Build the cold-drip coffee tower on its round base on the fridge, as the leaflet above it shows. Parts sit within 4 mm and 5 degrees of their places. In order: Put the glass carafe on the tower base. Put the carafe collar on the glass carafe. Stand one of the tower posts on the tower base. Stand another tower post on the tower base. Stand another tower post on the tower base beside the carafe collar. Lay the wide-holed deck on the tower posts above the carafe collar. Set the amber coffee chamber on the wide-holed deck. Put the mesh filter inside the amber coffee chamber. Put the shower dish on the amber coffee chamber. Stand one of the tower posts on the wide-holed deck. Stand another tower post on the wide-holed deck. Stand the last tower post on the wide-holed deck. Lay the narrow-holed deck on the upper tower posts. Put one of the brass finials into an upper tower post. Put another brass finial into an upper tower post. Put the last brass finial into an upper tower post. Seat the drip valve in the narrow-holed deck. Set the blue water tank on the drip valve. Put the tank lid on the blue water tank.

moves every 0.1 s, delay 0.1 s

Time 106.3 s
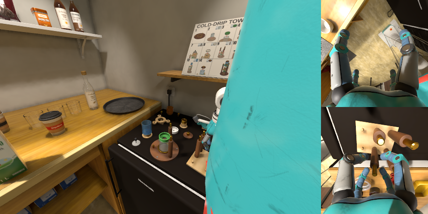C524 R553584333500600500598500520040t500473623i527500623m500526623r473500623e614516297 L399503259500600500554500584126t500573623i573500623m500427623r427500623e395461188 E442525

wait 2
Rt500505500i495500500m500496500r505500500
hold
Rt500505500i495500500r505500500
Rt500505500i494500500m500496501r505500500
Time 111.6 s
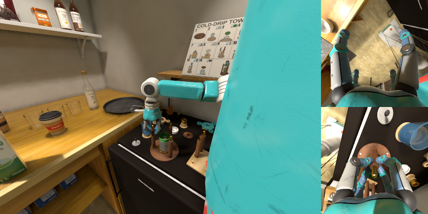C524 R489581356500600501575500566016t500486623i514500623m500516623r484500623e560526340 L399503259500600500554500584126t500573623i573500623m500427623r427500623e395461188 E442525

R501506500m498490495
R500505500m498490495
R500504499m498490495
R501503499m498490495
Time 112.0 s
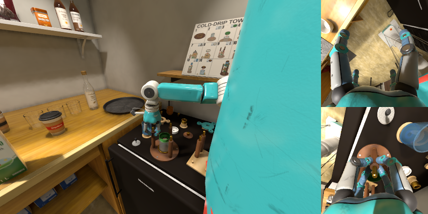C524 R489584356500600501575500566016t500486623i514500623m500516623r484500623e559527339 L399503259500600500554500584126t500573623i573500623m500427623r427500623e395461188 E442525

Rm498490495
Rm498490495
Rm498490495
Rm498490495r511500495
Rt500504498i492500496m499492496r508500496
Rt500501499i497500499m500497499r503500499
Rt500499500i501500500m500501500r499500500
Rt500498500i502500500m500502500r498500500
Rt500497500i503500500m500503500r497500500
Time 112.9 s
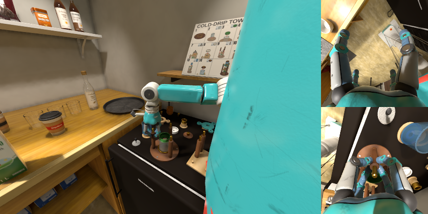C524 R489585356499600501575500566019t500485623i515500624m500517623r483500623e560527339 L399503259500600500554500584126t500573623i573500623m500427623r427500623e395461188 E442525

Rt500496500i504500500m500504500r496500500
Rt500495500i506500500m500505500r495500500
Rt500496500m500503500r497500500
Rt500497500
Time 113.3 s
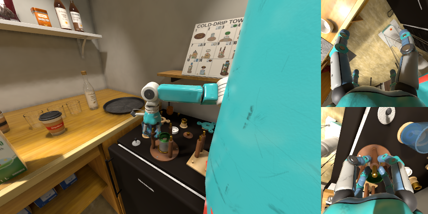C524 R489585356500600501575499566028t500480623i520500623m500521623r479500623e560527339 L399503259500600500554500584126t500573623i573500623m500427623r427500623e395461188 E442525

hold
hold
hold
R500489500t500492500i509500500m500508500r491500500
R500478500t500483500i517500500m500517500r483500500
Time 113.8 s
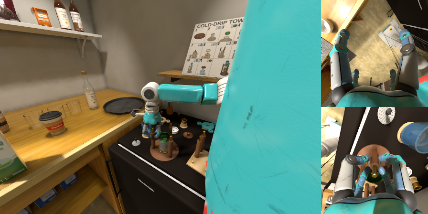C524 R489584356500600501575500566031t500478623i522500623m500522623r478500623e560527339 L399503259500600500554500584126t500573623i573500623m500427623r427500623e395461188 E442525

R501471500t500476500i524500500m500524500r476500500
R501468503t500474500i527500500m500527500r473500500
R499471512t500474500i528500499m500528499r472500499
R498475523t500473500i529500499m500529499r471500499
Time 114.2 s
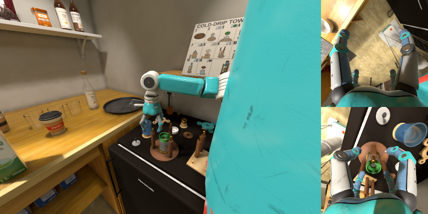C524 R489572358499600501575500567084t500450623i548500624m500548624r452500624e560524342 L399503259500600500554500584126t500573623i573500623m500427623r427500623e395461188 E442525

R497475533499501500500t500483500r480500499
R496473541e487479516
R496472544500501500500t500496499
R496472545r499500500
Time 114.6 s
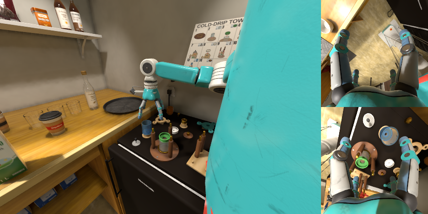C524 R487561373500600501575500566126t500429624i573500623m500572623r428500623e556516347 L399503259500600500554500584126t500573623i573500623m500427623r427500623e395461188 E442525

R496472545500501500500t500499499
R496472545
R496473543500501500500t500501500
R496475541
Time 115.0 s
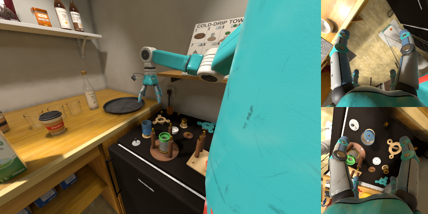C524 R485550393500600500576500565126t500427623i573500623m500573623r427500623e546507353 L399503259500600500554500584126t500573623i573500623m500427623r427500623e395461188 E442525

R497479535501501500500
R498483526
R500490514
hold
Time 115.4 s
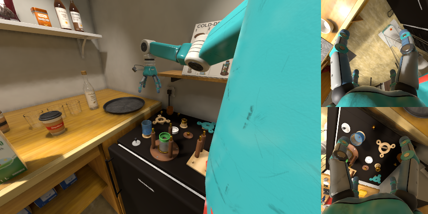C524 R483541408500600500577500564126t500428623i573500623m500573623r427500623e534496356 L399503259500600500554500584126t500573623i573500623m500427623r427500623e395461188 E442525

R501499499500500500500
hold
hold
B501500499
B509500495
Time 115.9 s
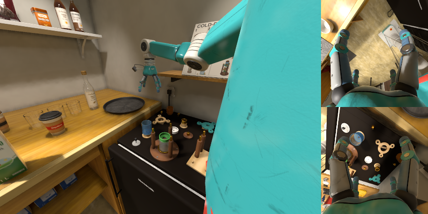C524 R483541408500600500577500564126t500428623i573500623m500573623r427500623e534496356 L399503259500600500554500584126t500573623i573500623m500427623r427500623e395461188 E442525

B521500487
B527499481
B523500483
hold
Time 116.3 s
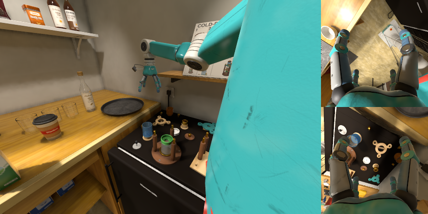C524 R484542408500600500577500564126t500428623i573500623m500573623r427500623e535496355 L399503259501600500554500584126t500573623i573500623m500427623r427500623e396461187 E442525

hold
hold
hold
hold
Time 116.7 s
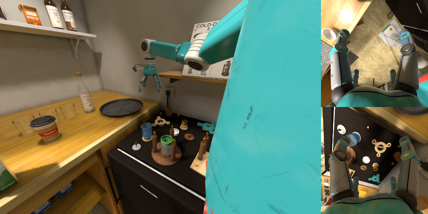C524 R483541408499600501577500564126t500428623i573500623m500573623r427500623e533496357 L399502259500600501554500584126t500573623i573500623m500427623r427500623e394461189 E442525

hold
hold
hold
hold
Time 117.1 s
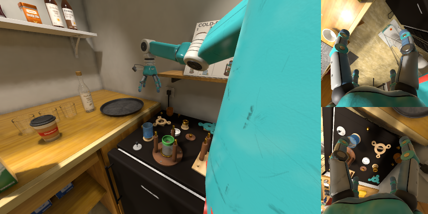C524 R483542408500600500577500564126t500428623i573500623m500573623r427500623e534496356 L399503259500600500554500584126t500573623i573500623m500427623r427500623e395461188 E442525

hold
B500500500
R500502499e499505499 L500502500e500504500
R502506498e498512499 L503507498e500509500
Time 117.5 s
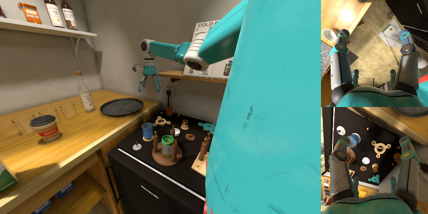C524 R483542408500600500577500564126t500428623i573500623m500573623r427500623e534496356 L399503259500600500554500584126t500573623i573500623m500427623r427500623e395461188 E442525

R502512499e498519499 L503512498e500515500
R501518500e498523499 L501517500e500519500
R500522500e498525498 L499522500e500522500
R501524500e497526498 L500524499e499523500
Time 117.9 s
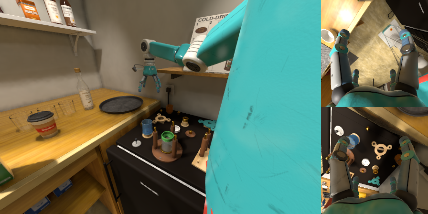C524 R483542408500600500577500564126t500428623i573500623m500573623r427500623e533497356 L399503259500600500554500584126t500573623i573500623m500427623r427500623e395460188 E442525

R502523499e498525498 L502523499e499523500
R501518499e499522499 L502518499e500520500
R500517499e498522499 L501517500e500520500
R500518500e498522499 L500519500e500520500
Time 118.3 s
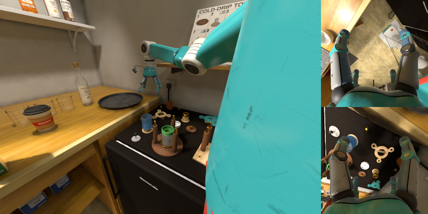C524 R483543408500600500577500564126t500428623i573500623m500573623r427500623e532499355 L399504259500600500554500584126t500573623i573500623m500427623r427500623e395461188 E442525

R501520500e499522499 L501520499e500521500
R501518500e499522499 L501518499e500520500
R501518499e499522499 L501518499e500520500
R501517499e499521499 L501517499e500520500
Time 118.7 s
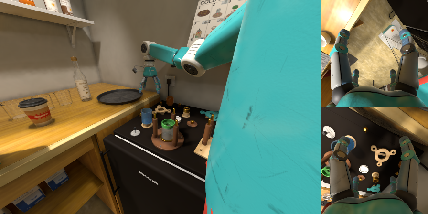C524 R483543408500600500577500564126t500428623i573500623m500573623r427500623e531501354 L399505259500600500554500584126t500573623i573500623m500427623r427500623e395462188 E442525

R501516499e499520499 L501516499e500519500
R501516499e499519500 L501516500e500517500
R501517499e499520500 L501517500e500518500
R501517500e498521500 L501517499e500519500
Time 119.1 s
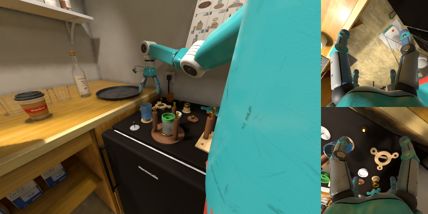C524 R484543408500600500577500564126t500428623i573500623m500573623r427500623e531501354 L399505259500600500554500584126t500573623i573500623m500427623r427500623e395461188 E442525

R500519499e498523499 L501518499e499521500
R500518499e498522499 L501518499e499520500
R501517500e498521499 L501517500e499519500
R501516500e498521499 L501516500e499518500
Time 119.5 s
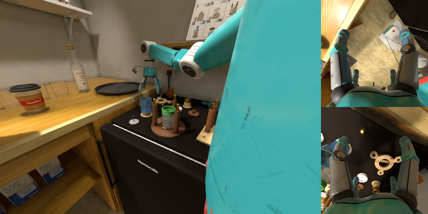C524 R483543408500600500577500564126t500428623i573500623m500573623r427500623e531502354 L399505259500600500554500584126t500573623i573500623m500427623r427500623e394462188 E442525

R501513499e498520500 L501514499e500517500
R501509499e498518500 L501509499e500514500
Re497510500 Le500508501
hold
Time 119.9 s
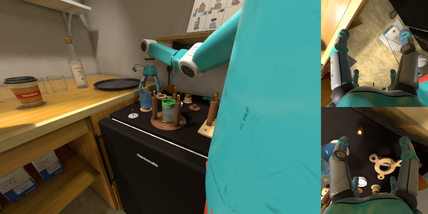C524 R484541408500600500577500564126t500428623i573500623m500573623r427500623e530503353 L399502259500600500554500584126t500573623i573500623m500427623r427500623e394461188 E442525

hold
hold
hold
R508504503
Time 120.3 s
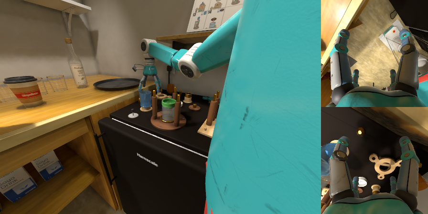C524 R484541408500600500577500564126t500428623i573500623m500573623r427500623e529503353 L399503259500600500553500584126t500573623i573500623m500427623r427500623e394462188 E442525

R517508506500499500500
R524512509500498500500
R526513510500498500500
R522511508
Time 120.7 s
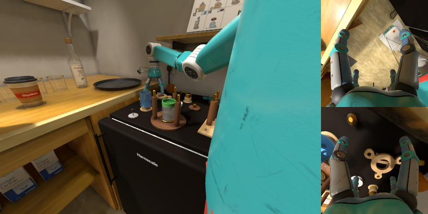C524 R491546411500600500576500565126t500428623i573500623m500573623r427500623e533504354 L399503259500600500554500584126t500573623i573500623m500427623r427500623e394462188 E442525

R516507505500499500500
R509504502
hold
R501499500
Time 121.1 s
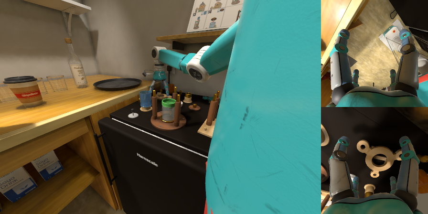C524 R497549413500600500575500566126t500428623i573500623m500573623r427500623e537505354 L399503259500600500554500584126t500573623i573500623m500427623r427500623e394462188 E442525

hold
R500499500
R499503501500499500500
R498508501500498500500
R499510501500498500500
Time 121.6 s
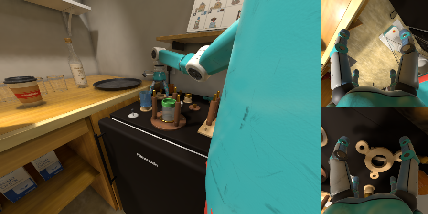C524 R496550413500600500574500567126t500428623i573500623m500573623r427500623e537505354 L399503259500600500554500584126t500573623i573500623m500427623r427500623e394462188 E442525

R499511500
R500510500
R500509500
hold
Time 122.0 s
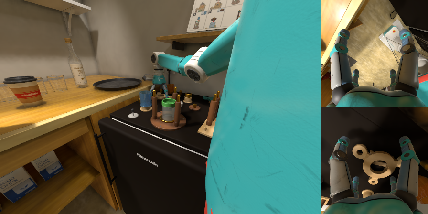C524 R496556414500600500573500568126t500428623i573500623m500573623r427500623e535506353 L399503259500600500554500584126t500573623i573500623m500427623r427500623e394462188 E442525

R501500499
hold
hold
Rt500504500i496500500m500495500r505500500
Rt500513500i488500500m500487500r513500500
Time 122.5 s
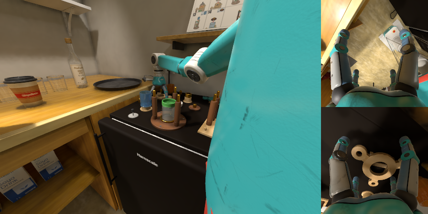C524 R496556414500600500573500568126t500428623i573500623m500573623r427500623e535507353 L399503259500600500554500584126t500573623i573500623m500427623r427500623e394462188 E442525

Ri488500500m500488500r512500500
Rt500510500i489500500m500488500r511500500
Rt500503501i489500500m500497501r511500500
Rt500494501i489500500m500501501r512500500
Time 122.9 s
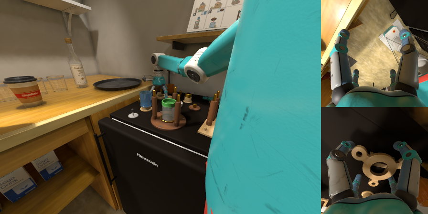C524 R496556414500600500573500568109t500439623i559500623m500561623r442500623e535507353 L399503259500600500554500584126t500573623i573500623m500427623r427500623e394462188 E442525

Ri489500500r511500500
Ri489500500r511500500
Ri489500500m500501500r512500500
Ri488500500r512500500
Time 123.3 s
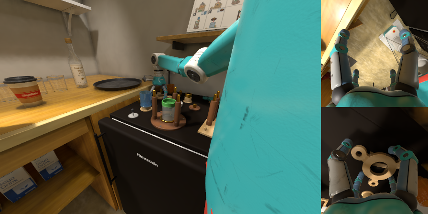C524 R496556414500600500573500568116t500433624i546500623m500563624r455500623e535507353 L399503259500600500554500584126t500573623i573500623m500427623r427500623e394462188 E442525

Ri488500500r511500500
Rt500509500i496500499m500496501r504500499
Rt500514501i490500498m500488502r510500498
Rt500517501i483500496m500480502r517500496
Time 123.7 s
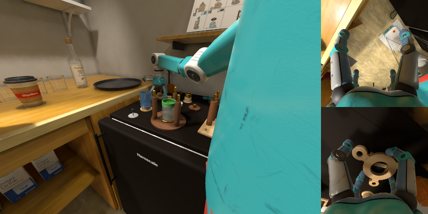C524 R496556414500600500573500568111t500438624i541500624m500562624r460500624e535507353 L399503259500600500554500584126t500573623i573500623m500427623r427500623e394462188 E442525

Rr517500496
Ri483500496m500480501r517500496
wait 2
R501492498
R502484495500499500500
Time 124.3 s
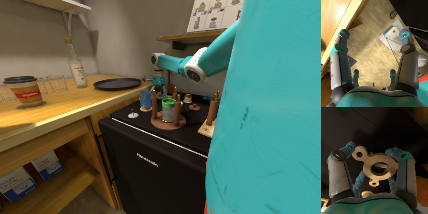C524 R496556414500600500573500568107t500441624i540500623m500561624r461500623e535507353 L399503259500600500554500584126t500573623i573500623m500427623r427500623e394462188 E442525

R505479488500495500500
R507478481500490500500
R508478477500485500500
R509479476500483500500e531498501
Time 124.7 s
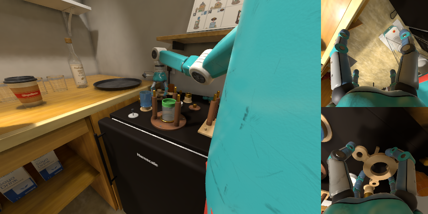C524 R497549409500600500568500573107t500441624i540500623m500561624r461500623e541508353 L399503259500600500554500584126t500573623i573500623m500427623r427500623e394462188 E442525

R508480475500482500500e534490503
R508481473499482500500e532486503
R507481471499482500500i484501497r517501496e530482503
R506481471499482500500i484501497r517501496e529479502
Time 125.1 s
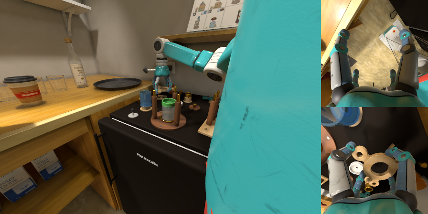C524 R501539396501600501543499590107t500441624i540500623m500561624r461500623e558503354 L399502259500600500554500584126t500573623i573500623m500427623r427500623e394462188 E442525

R505481471499482501500i484501497r517501496e527475502
R505481470499482501500i484502497r517502496e524472502
R506482470500482500500i484502497r517502496e522470501
R506482470500481500500i484502496r517502496e519469500
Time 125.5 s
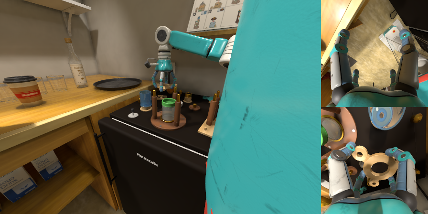C524 R503532383500600501516499599107t500441624i540500623m500561624r461500623e569491354 L399502259500600500554500584126t500573623i573500623m500427623r427500623e394462188 E442525

R505483469499482500500i484502496r517502496e516471499
R505484469499482500500i484502496r517502496e514470498
R506485469499482500500i484502497r517502496e515476496
R507487469500482500500i484502497r517502496
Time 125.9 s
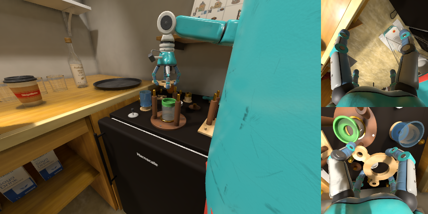C524 R505525371500600500491500600107t500441624i540500623m500561624r461500623e575481354 L399502259500600500554500584126t500573623i573500623m500427623r427500623e394462188 E442525

R507490468500482500500i484502497r517502496
R506494468499482500500i484502497m499481501r517502496
R505497469499483500500i484502497r517502496
R505500470500485500500i484503497r517503496
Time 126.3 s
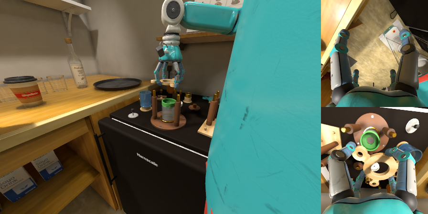C524 R508522357500600500464500593107t500441624i540500623m500561624r461500623e580476352 L399503259500600500554500584126t500573623i573500623m500427623r427500623e394462188 E442525

R504501475500491500500i484503497r517503496
R503502482i484503497r517503496
R502501491i484503497r517503496
Ri484503497r517503496
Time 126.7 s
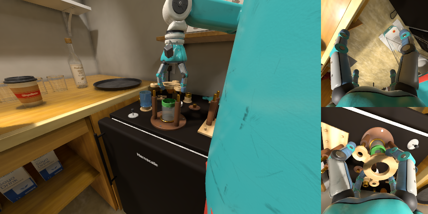C524 R509523346500600501451500587107t500441624i540500623m500561624r461500623e581476351 L399503259500600500554500584126t500573623i573500623m500427623r427500623e394462188 E442525

Ri484503497r517503496
Ri484503497r517503496
R500499499i484503497r517503496
R499500499500501500500i484503497r517503496
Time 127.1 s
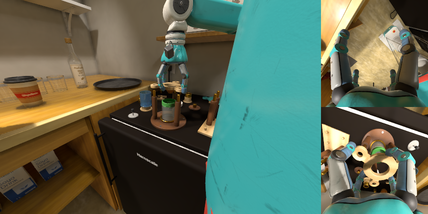C524 R510523346500600500451500587107t500441624i540500623m500561624r461500623e581476351 L399503259500600500554500584126t500573623i573500623m500427623r427500623e394462188 E442525

R499500500500502500500i484503497r517503496
R499501500500502501500i484503497r517503496
R500502499500502501500i484503497r517503496
R500503499i484504497r517503496
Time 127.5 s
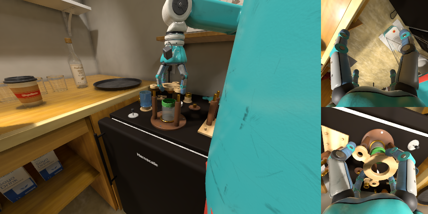C524 R509524346500600500453500588107t500441624i540500623m500561624r461500623e581476351 L399503259500600500554500584126t500573623i573500623m500427623r427500623e394462188 E442525

R500503500i484504497r517504496
R501503500i484504497r517504496
R501504500t500510501i484504497r517504496
R501503499i484504497r517504496
